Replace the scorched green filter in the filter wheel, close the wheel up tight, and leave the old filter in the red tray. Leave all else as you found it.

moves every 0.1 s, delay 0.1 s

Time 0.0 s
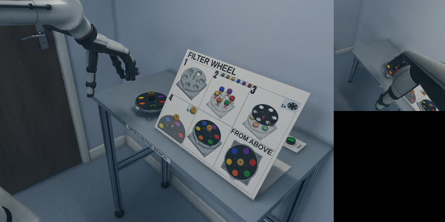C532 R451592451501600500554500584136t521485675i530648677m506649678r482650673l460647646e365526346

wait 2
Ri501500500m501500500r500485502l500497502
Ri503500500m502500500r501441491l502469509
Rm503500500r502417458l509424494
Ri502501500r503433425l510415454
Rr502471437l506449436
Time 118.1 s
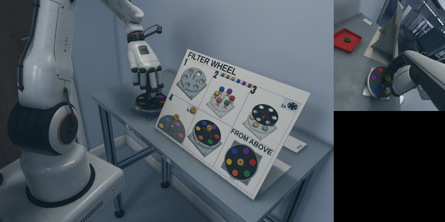C532 R485613474500600500565500424035t521539676i534595677m509595678r486557594l470555585e441501407

R501499498501453500500
R500498498501454500500
R500498497501454500500
R501498498501454500500
R501499498501454500500
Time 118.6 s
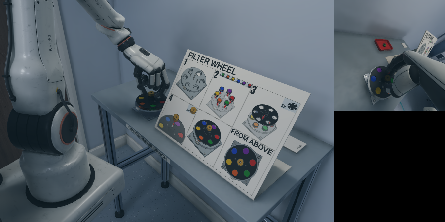C532 R486613473499600499600501494035t521538676i534595677m509595678r486557594l470555585e435493383

R501499498502456500500
R501498498502463500500
R501498499502470500500
R501499500502474501500m500499500
R501498500502478501500i500501500
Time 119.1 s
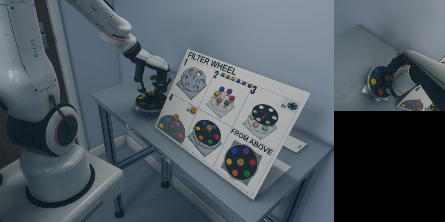C532 R486613473500600499576501565035t521538676i534595677m509595678r486557594l470555585e432492369

R502498500501483500500t501510498i499497499m500496498r500500498l501500498
R502498500501490500500t500502500i500498500m500497500r500499500l501500500
Rt500502501i500498501m500496501r500500501
R500499498501500500500t500500501i500499501r500500501l500500501
R500499498501500500500t500503500i500496500m500495500
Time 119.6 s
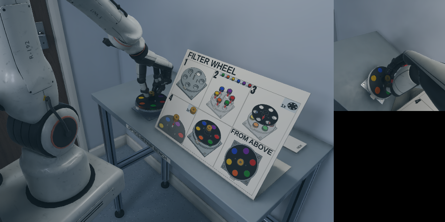C532 R487612473500600499564501577029t521542676i534593678m509591678r486557594l470555584e432492367

Rt500504500i500495500m500494500
Ri500495500m500495500
Rt500503500i500495500m500495500
Rt500504500i500495500m500495500
R500500500t500499500i500498500m500494500
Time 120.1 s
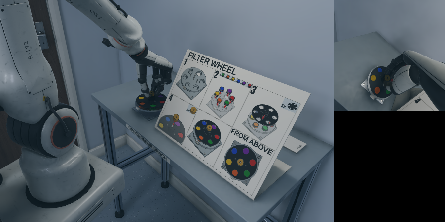C532 R487612473500600500564500577017t521546677i534586678m509583678r486557594l470555585e431492367

Rt501510497i499495498m500495497r500500499l500500499
Rt502523492i498490496m499491494r500500496l501501496
Rt504535486i497484494m499486491r500500496
Rt504531489i497486495m499487494r500500496l501501496
R500499500500505500500t504532488i497484494r500500496l501501496
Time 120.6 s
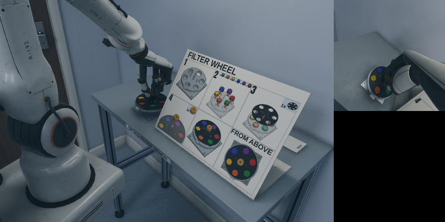C532 R487613473500600500564500577010t521549675i534585678m508577675r486557590l470556580e431492367

R499499500500512500500i497483494r500501496
R499499500500516500500r500501496l500501497
R500499500500518500500t507531487r500501496l500501497
R500499500499519499500
R500499501499519499500t509530488i496482493r500501496l500501497
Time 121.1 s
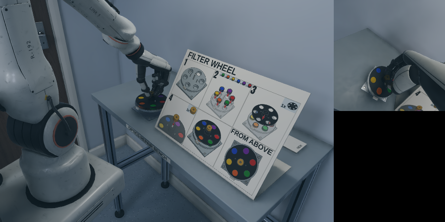C532 R486612473500600500583500556008t518551675i535585678m508577676r486558583l470558575e432492369

R500499501500519499500
R500499501500519500500
R500499501500519500500t511530488r499502499l500501499
R500499500499519500500
R500499500499519500500
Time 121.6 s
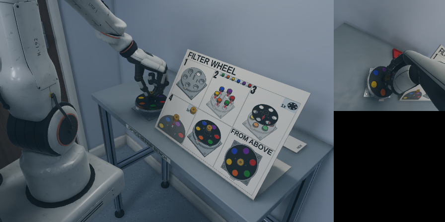C532 R486613473500600500597500524008t516552675i535585678m508578676r486560580l469560573e434492376

R500499500499519500500t514530488i495481493r500502499
R500499500500516500500
R501499500500511500500
R501499500499508500500
R500499499500497500500t517530488
